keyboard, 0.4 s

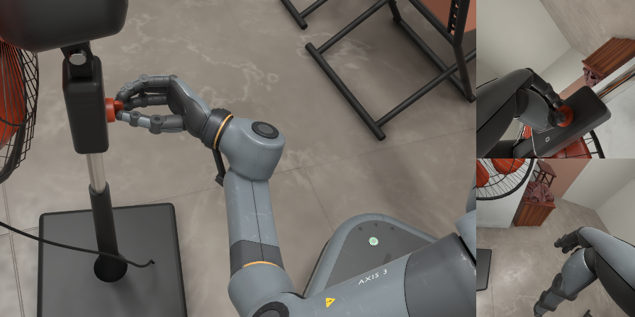R 83 515 837, 0 100 0, -90 0 44, 96, tips 17 -13 122, 29 106 124, 6 107 125, -18 107 121. L -84 739 591, -99 -1 -17, 17 -3 -99, 4, tips 17 -36 123, 24 -57 125, 6 -57 125, -13 -50 121. Camera 1369, 11 82 57, 99 -13 0

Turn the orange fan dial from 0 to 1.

L> d26 w4 z10 thumb 0 7 0 index 1 -6 0 middle 0 -6 0 ring -1 -8 0
